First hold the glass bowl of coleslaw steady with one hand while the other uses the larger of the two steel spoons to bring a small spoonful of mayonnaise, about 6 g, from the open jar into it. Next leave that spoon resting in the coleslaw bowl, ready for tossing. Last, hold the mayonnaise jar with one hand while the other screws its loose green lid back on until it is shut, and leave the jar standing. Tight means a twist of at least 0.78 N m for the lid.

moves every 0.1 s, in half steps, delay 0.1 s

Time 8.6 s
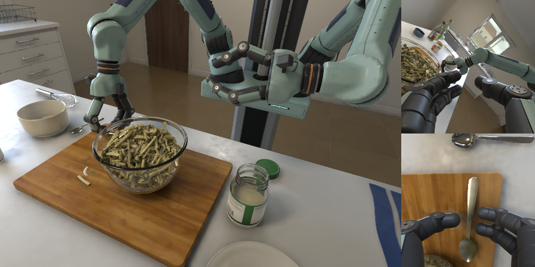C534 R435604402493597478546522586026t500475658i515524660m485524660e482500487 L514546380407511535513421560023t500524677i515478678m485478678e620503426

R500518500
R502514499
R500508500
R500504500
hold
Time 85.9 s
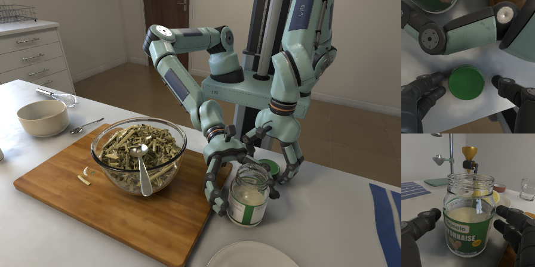C534 R532602338531521407405501468102t500437677i515562678m485562678e466552471 L553610374500600500428500569089t500556676i515445678m485444678e583497446

Rm500495500 Lt500495500
Rt500502500i500494500m500495500 Lt500495500i500505500m500505500
Ri500494500m500495500 Lt500495500i500505500m500505500
Ri500495500m500495500 Lt500495500i500505500m500505500
Rt500502500i500495500m500495500 Lt500495500i500505500m500505500
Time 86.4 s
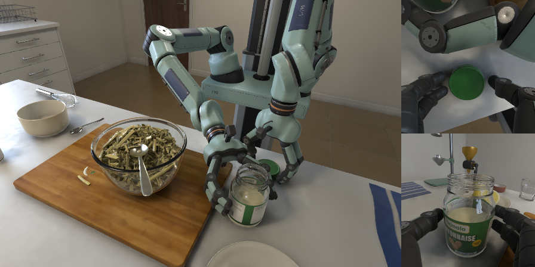C534 R532602338531521407405501468089t500442677i515553678m485554678e466552471 L553610374500600500428500569076t500548676i515449678m485450678e583497446

Rt500503500i500495500m500495500 Lt500495500i500505500m500505500
Rt500504500i500495500m500495500 Lt500495500i500505500m500505500
Rt500504500i500495498m500495500 Lt500495500i500505500m500505500
Rt500505500i500499500m500500501 Lt500495500i500505500m500505500
Rt500505500i500501501m500501500 Lt500501500i500505500m500500501
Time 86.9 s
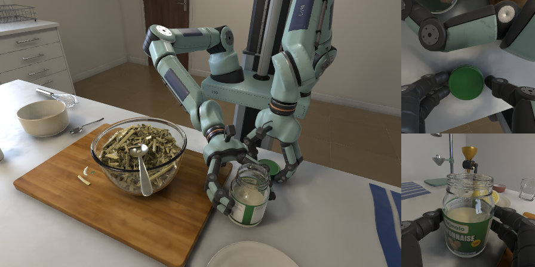C534 R532602338531521407405501468079t500447677i515548677m485549678e466552471 L553610374500600500428500569066t500543677i515454678m485453678e583497446

Rt500505500i500494500m500495500 Lt500501500i500505500
Rt500517498i500483497m500484498 Lt500494499i500503500m500504500
Rt500529494i500474494m500474496 Lt500480496i500511499m500514498
Rt500533492i500473494m500473495 Lt500469491i500520496m500523496
Rt500534492i500473491m500472495 Lt500467490i500524495m500527495
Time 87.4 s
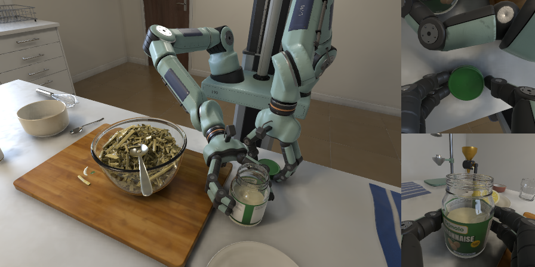C534 R532602338531521407405501468073t500451676i515546677m485547678e466552471 L553610374500600500428500569062t500540676i515456678m485454678e583497446

Ri500473490 Lt500468489i500526494m500529494
Li500527494
Lt500469490
hold
hold
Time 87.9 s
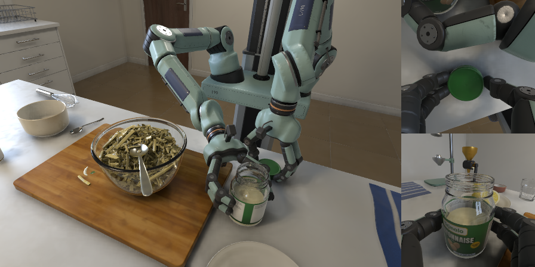C534 R532602338531521407405501468073t500451676i515545675m485547678e466552471 L553610374500600500428500569061t500539676i515456678m485454678e583497446

hold
hold
L501496502
L501486502
L500468500500500500500
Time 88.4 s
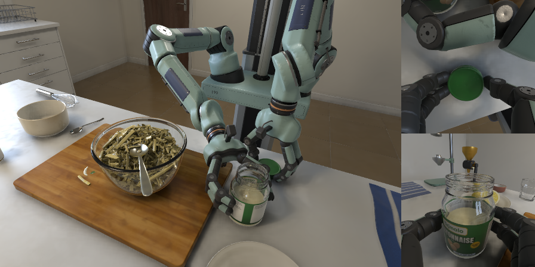C534 R532602338531521407405501468073t500451676i515545675m485547678e466552471 L553609374500600500428500569061t500539676i515457678m485454678e584496446

L500452500
L500434500
L500420500
Ri500474493 L499410498
L498410499500496500500
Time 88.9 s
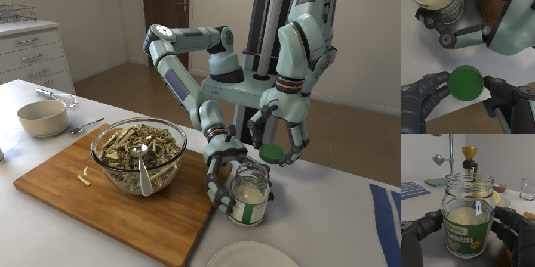C534 R532602338531521407405501468073t500451676i515545675m485547678e466552471 L553591374500600500428500569061t500539676i515457678m485454678e587491451

R499496502 L498416499502484499500
R501492504 L497426497502470499500
R502488508 L495440491500454500500
R506484515 L493452490500444500500
R512484526 L492466488502440499500
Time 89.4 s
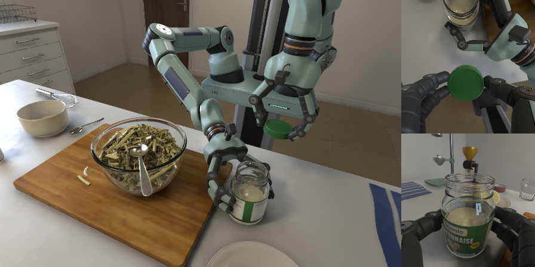C534 R533601339531521407405501468073t500451676i515545675m485547678e466550472 L552573372499600500410500544061t500539676i515457678m485454678e587489454

R516486535 L489478484502438499500
R520492542 L486490481499438498500
R521494544 L486494481499438498500
R521498544 L486496481500438500500
R520500542 L488498479498438501500
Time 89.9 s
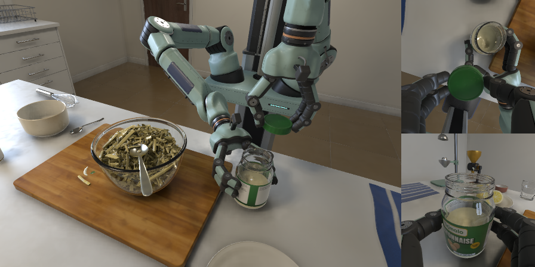C534 R537599350531521407405501468073t500451676i515545675m485547678e463545475 L549569368500600501401500488061t500539676i515457678m485454678e580495451

R516502533 L488498479498438501500
R511504524 L486496479500438500500
R506508515 L486498479500438500500
R505510509 L485502477500438500500
R504506507 L485504477500438500500
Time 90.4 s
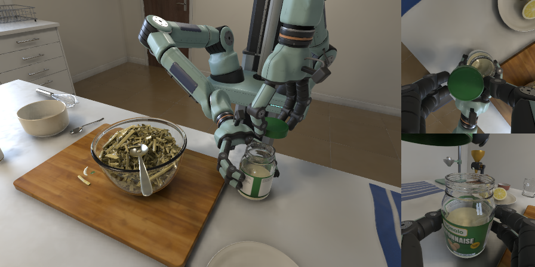C534 R540601356531521407405501468073t500451676i515545675m485547678e462546476 L545569362500600500423500437061t500539676i515457678m485454678e574504446

R504502505 L485506477500438500500
L485508477498440501500
L486510479498446501500
L487514483501458502500
L491516484501472502500
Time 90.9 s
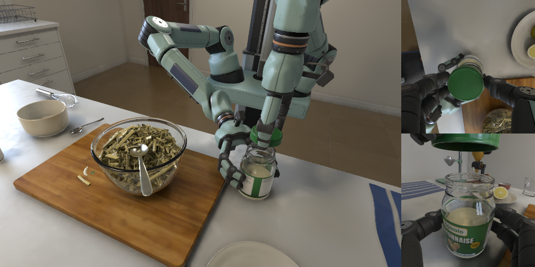C534 R541602356531521407405501468073t500451676i515545675m485547678e462546475 L541571356500600500463500407061t500539676i515457678m485454678e572514439

Rt500534491i500475494m500472494 L495514489500486500500
R499500502 L496510495
L498506499
hold
R500500500
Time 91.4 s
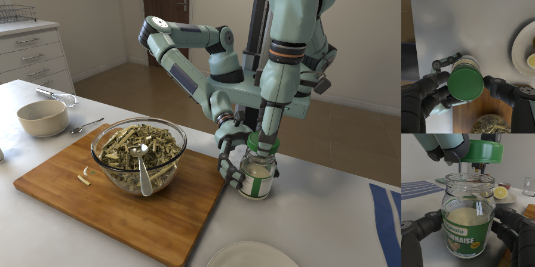C534 R540602356531521407405501468073t500451676i515546675m485547678e462546476 L541574355500600500469501405061t500539676i515457678m485454678e572517436

hold
hold
hold
hold
hold
